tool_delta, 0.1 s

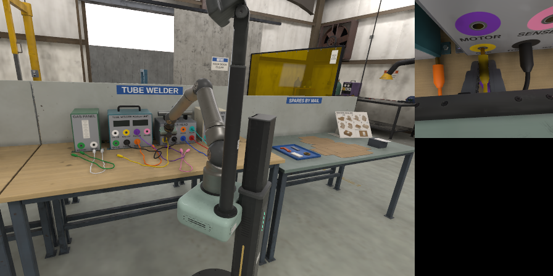R -267 475 1512, -23 81 53, 92 0 39, 14. Base. Camera 530, 1 28 96, 100 -5 0

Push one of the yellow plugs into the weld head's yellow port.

R506500506500500500486 B500500500
